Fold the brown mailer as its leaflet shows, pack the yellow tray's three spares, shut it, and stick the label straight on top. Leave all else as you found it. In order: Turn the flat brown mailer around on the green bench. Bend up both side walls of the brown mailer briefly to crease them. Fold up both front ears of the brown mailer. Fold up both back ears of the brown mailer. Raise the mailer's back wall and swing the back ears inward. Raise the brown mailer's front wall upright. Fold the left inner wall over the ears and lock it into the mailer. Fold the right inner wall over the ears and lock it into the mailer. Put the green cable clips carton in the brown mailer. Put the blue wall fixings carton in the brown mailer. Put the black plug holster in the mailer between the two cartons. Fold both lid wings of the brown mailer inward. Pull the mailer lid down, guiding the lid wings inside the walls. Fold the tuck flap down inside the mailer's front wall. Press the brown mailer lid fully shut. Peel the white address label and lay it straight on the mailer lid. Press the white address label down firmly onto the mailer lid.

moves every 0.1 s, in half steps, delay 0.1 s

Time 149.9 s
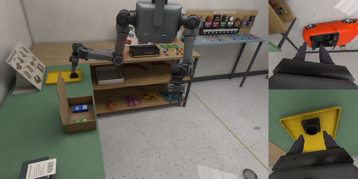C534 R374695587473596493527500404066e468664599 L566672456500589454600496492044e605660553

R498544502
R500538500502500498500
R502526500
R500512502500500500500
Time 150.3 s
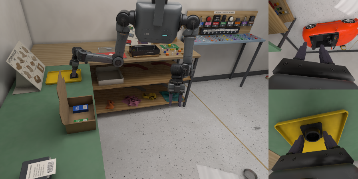C534 R373703587475597493527500404066e469665591 L566672455500589454600496492044e605660553

hold
hold
R500500500500500500492
hold
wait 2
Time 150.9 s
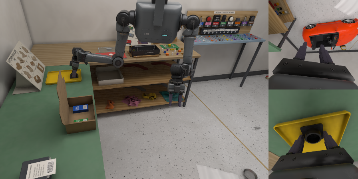C534 R374703587475596493527500404066e469665590 L566672456500589454600496492044e605660553

hold
hold
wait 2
R500500500500500500492
hold
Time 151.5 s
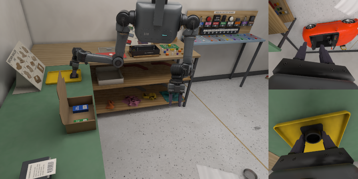C534 R374703587475596493527500404058e469665590 L566672456500589454600496492044e605660553

R500500500500500500492
hold
hold
hold
R498484500
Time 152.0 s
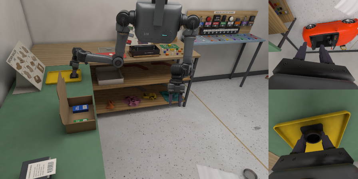C534 R374703587475596493527500404051e469665590 L566672456500589454600496492044e605660553

R500464498500500502500
R501450492500500504500
R509448477500500504500e486492567
R523460448498500504500
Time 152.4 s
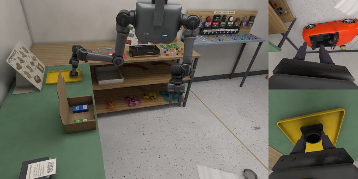C534 R374695586473596493527501404051e467664602 L566672456500589454600496492044e605660553

R533474422498500504500
R542484407496500504500
R542486405496500504500
R540486401496500504500
